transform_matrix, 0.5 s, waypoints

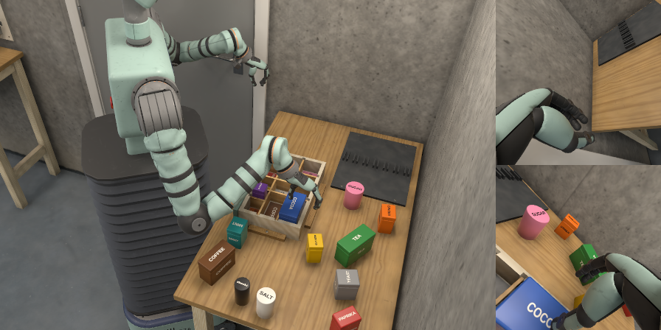R 405 -297 111, 1 1 -100, 80 -61 0, 66, tips 13 0 105, 18 78 106, 3 78 106. L 409 238 187, 0 0 -100, -100 0 0, 13, tips 13 -26 105, 18 -52 106, 3 -52 105. Base. Camera 1 -1186 1136, 19 71 -68, 97 -25 1
right matrix: 0.606 0.795 0.009 0.405 0.795 -0.606 0.006 -0.297 0.010 0.003 -1.000 0.111; gripper: 0.066; thumb: 0.013 0.000 0.105; index: 0.018 0.078 0.106; middle: 0.003 0.078 0.106
left matrix: 0.000 -1.000 0.000 0.409 -1.000 0.000 0.002 0.238 -0.002 0.000 -1.000 0.187; gripper: 0.013; thumb: 0.013 -0.026 0.105; index: 0.018 -0.052 0.106; middle: 0.003 -0.052 0.105
base: 0.000 0.000 0.000

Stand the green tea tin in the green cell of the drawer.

right matrix: 0.910 0.414 0.001 0.524 0.414 -0.910 0.001 -0.436 0.002 -0.001 -1.000 0.096; gripper: 0.065; middle: 0.003 0.079 0.106
left matrix: 0.000 -1.000 0.000 0.409 -1.000 0.000 0.002 0.237 -0.002 0.000 -1.000 0.187; gripper: 0.014; index: 0.018 -0.051 0.106
